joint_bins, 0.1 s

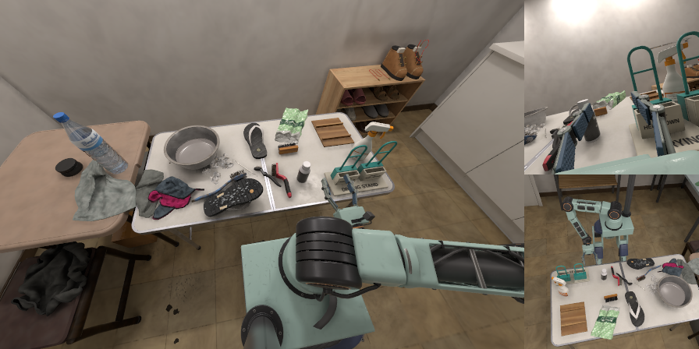R joints 106 82 12 125 78 80 -24, 313 -233 114, 99 2 15, 2 -100 1, 86. Torso joints 301. Base. Camera -10 124 725, 55 -9 -83, -16 -99 0

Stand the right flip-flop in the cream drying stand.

125 122 128 129 122 126 122 153 128 128 128 128
